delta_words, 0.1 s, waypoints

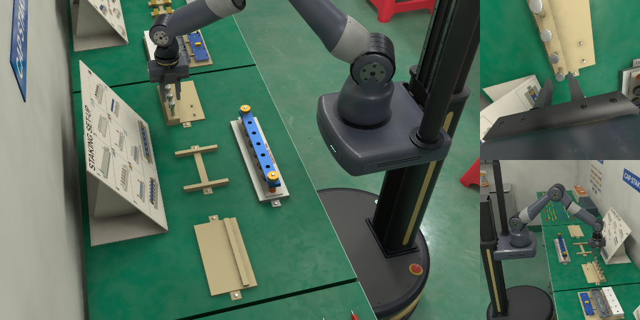R -205 1028 1290, -1 100 0, 97 1 25, 31. Base. Camera 1925, 0 71 71, 100 0 0

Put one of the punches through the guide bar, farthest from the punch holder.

R down 16 tipaway 0 B500499501
